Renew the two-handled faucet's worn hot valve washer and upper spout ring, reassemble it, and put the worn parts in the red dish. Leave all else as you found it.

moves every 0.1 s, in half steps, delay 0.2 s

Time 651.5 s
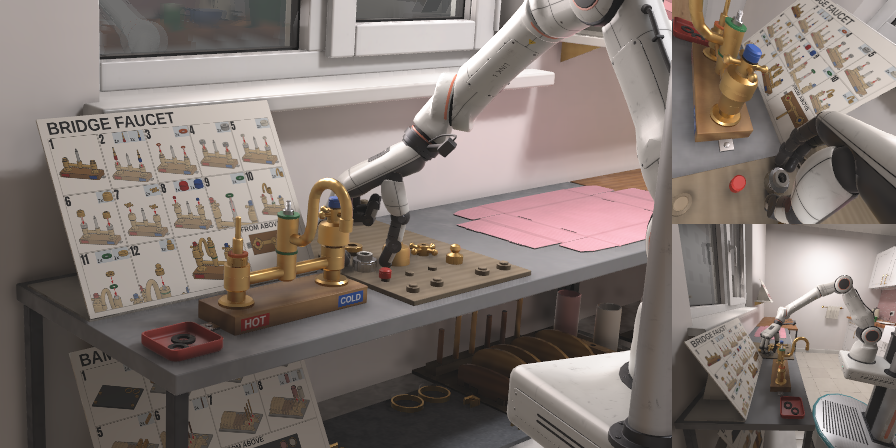C515 R517634692500600499400500506047t521533677i533600679m509600678r486557594l469556585e589517616

Rt500506500i500493500m500494500
hold
Rt500506500i500493500m500494500
Rt500505500i500493500m500494500
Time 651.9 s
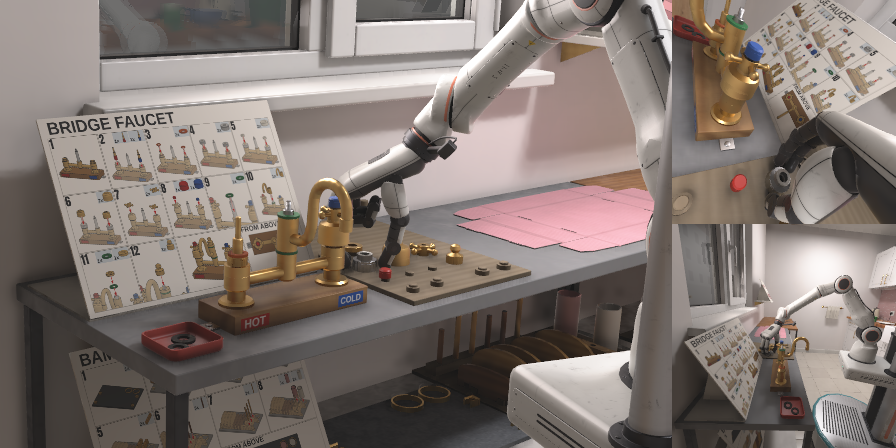C515 R517634692500600499400500506037t522537677i533594679m509595678r486557594l469556585e589517616

Rt500500499i500493500m500494500
Ri500498499m500494499
Rt500507499i500496499m500499499r500500499
Rt501514498i499495498m500499498r500500496l501500497
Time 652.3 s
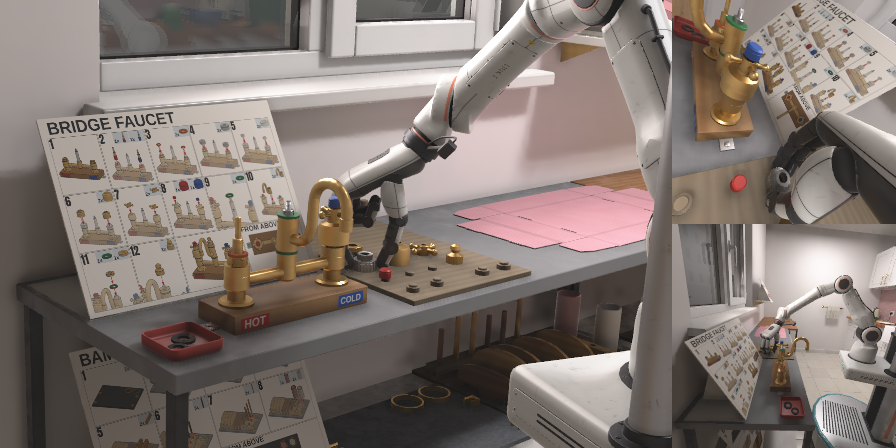C515 R517634692500600499400500506033t521536677i534590679m509590679r486557594l469556585e589517616

Rt501516497i499494498m500498498l501501496
Ri499493498m500495498r500500496
Ri499492498r500500496l501501496
Rr500500496
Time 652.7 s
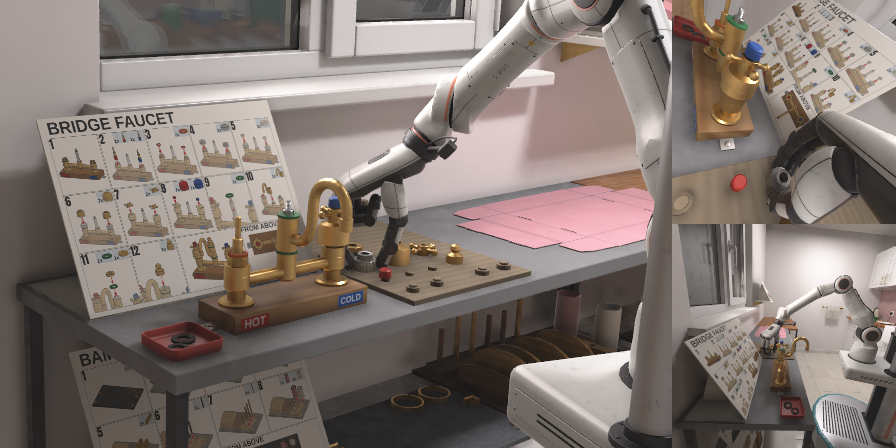C515 R517634692500600499400500506030t521539677i534590679m509591678r486557590l470556581e589517616

Rt502513497r500501496l501501497
Rr499501496l500501497
hold
R501490499r499501496l500501497
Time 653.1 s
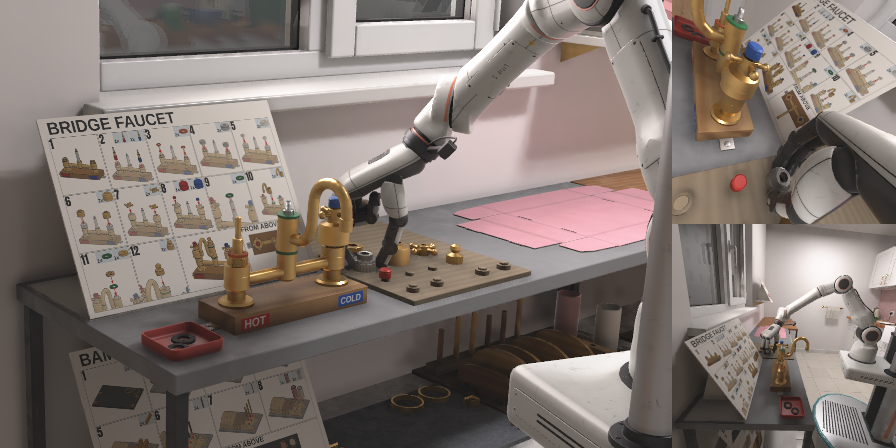C515 R517634692500600499400500506030t521539677i534590679m509590678r486558585l470558577e589517616

R501478499
R500458497l500501497
R497438491t502513497r500502498
R495420480i498491498
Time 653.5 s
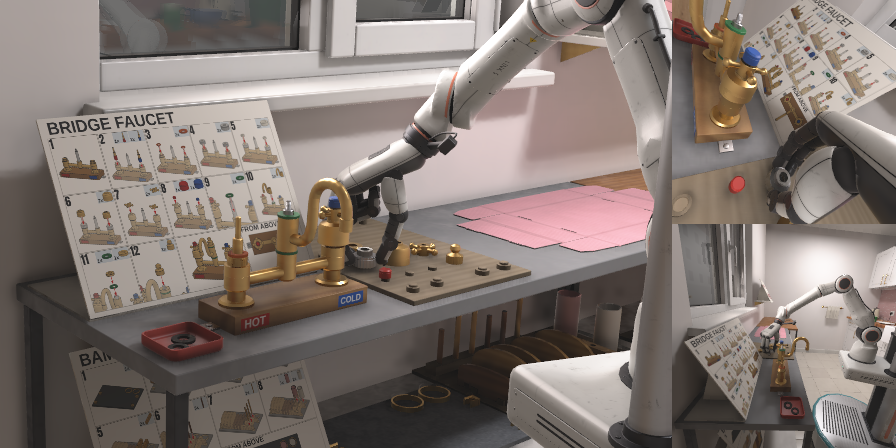C515 R517630692500600500400500506030t521539677i534590679m509590678r486558581l469559573e590516615

R490410469t503514497r500502499
R484406460500500500500
R483402456t502514497
R483404453
